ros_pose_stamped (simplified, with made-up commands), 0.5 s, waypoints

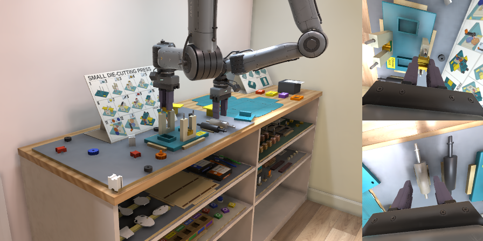R 245 -200 909, 0 0 -100, 0 100 0, 48. L 336 47 981, 0 0 -100, 100 0 0, 22. Base. Camera -498 977 1307, 60 -74 -30, -77 -63 0
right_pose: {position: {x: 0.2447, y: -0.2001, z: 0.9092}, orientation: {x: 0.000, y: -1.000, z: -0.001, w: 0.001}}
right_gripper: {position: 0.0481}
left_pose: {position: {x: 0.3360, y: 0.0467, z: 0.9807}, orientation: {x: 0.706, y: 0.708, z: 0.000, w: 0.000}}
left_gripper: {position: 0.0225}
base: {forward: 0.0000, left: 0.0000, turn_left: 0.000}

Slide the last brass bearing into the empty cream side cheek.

right_pose: {position: {x: 0.2447, y: -0.2001, z: 0.9092}, orientation: {x: 0.001, y: -1.000, z: -0.001, w: 0.001}}
left_pose: {position: {x: 0.3373, y: 0.0440, z: 0.9709}, orientation: {x: 0.706, y: 0.708, z: 0.000, w: 0.000}}
left_gripper: {position: 0.0005}
base: {forward: 0.0000, left: 0.0001, turn_left: 0.000}
